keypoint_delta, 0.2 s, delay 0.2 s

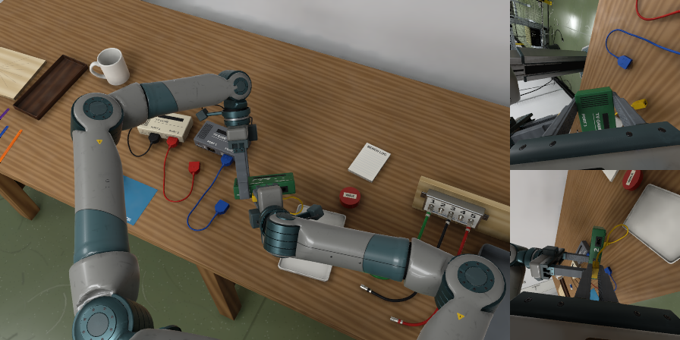R -105 1105 641, -24 66 71, 3 74 -67, 14. L -145 1160 701, 3 75 -66, -6 66 75, 77. Camera 2090, -9 84 54, 99 10 0

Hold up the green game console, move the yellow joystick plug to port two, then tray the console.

R542498499500509490499489509 L500497496502492490498503507
